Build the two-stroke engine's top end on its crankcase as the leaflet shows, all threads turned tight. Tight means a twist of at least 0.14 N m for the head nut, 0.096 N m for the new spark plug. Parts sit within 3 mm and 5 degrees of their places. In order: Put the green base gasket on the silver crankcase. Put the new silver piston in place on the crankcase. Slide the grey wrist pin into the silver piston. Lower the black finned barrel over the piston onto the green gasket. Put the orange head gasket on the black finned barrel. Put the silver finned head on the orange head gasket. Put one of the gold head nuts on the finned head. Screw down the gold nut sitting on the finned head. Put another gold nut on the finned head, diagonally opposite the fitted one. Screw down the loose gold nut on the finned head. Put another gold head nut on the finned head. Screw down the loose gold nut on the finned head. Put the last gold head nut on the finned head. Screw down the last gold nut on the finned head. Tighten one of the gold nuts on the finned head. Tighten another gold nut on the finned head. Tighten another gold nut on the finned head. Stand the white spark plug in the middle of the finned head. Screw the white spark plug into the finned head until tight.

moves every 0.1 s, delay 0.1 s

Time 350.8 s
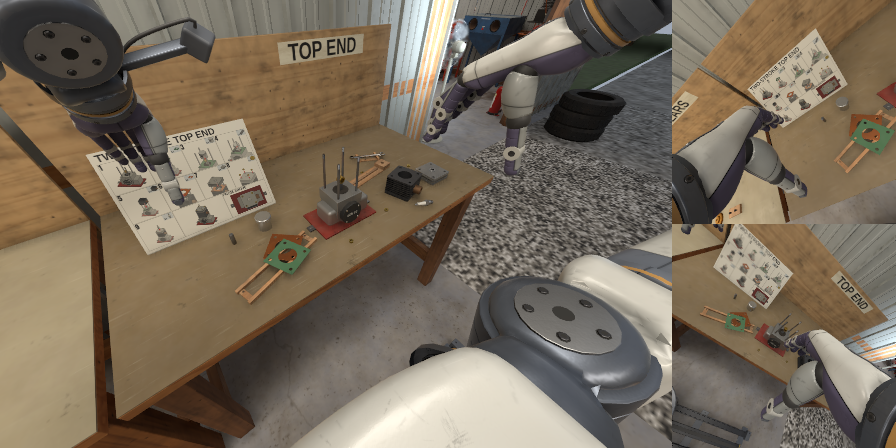C544 R543539325500600500440499580096t515488623i521606624m504606625r487607622l472604602e621544294 L436552327500600500560500420096t515512623i521394624m504394625r487393622l472396602e396508243 E463544

hold
B500498500
B500491500
B500482500
B500472500
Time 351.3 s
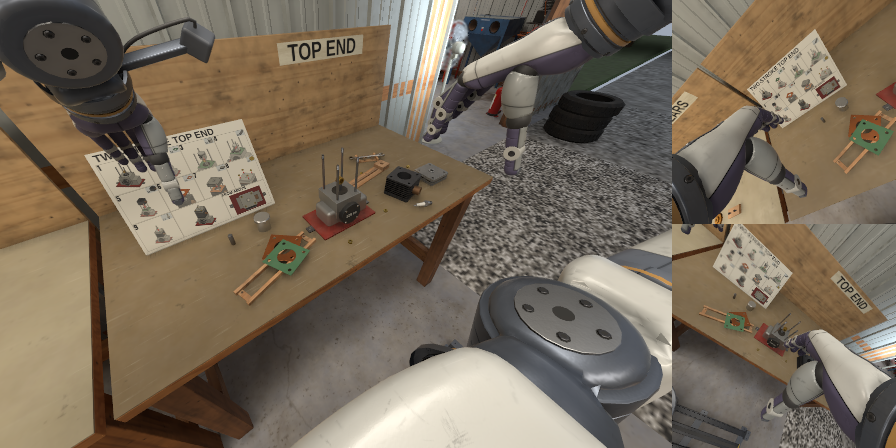C544 R544538325500600501440499580096t515488623i521606624m504606625r487607622l472604602e622544295 L436552327500600500560500420096t515512623i521394624m504394625r487393622l472396602e397508244 E463544

B500464500
B500456500
B500449501
B500443501
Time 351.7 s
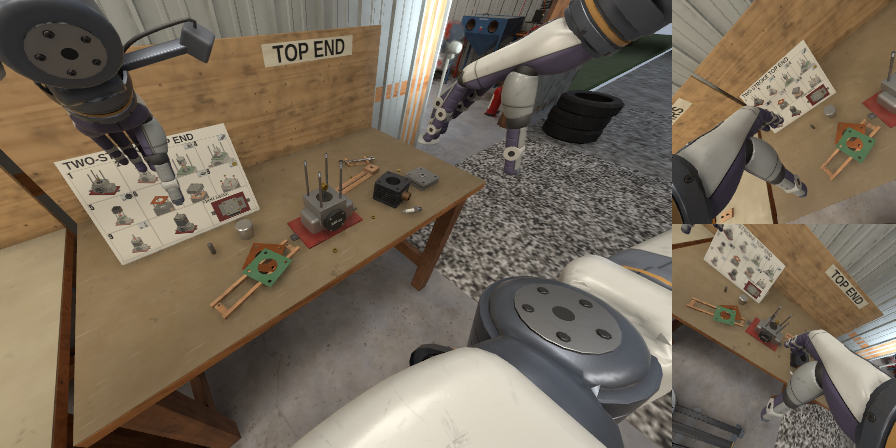C544 R543539325500600501440499580096t515488623i521606624m504606625r487607622l472604602e621544295 L436552327500600500560500420096t515512623i521394624m504394625r487393622l472396602e397508243 E463544

B500438500
B500435500
B499432500
B499430501
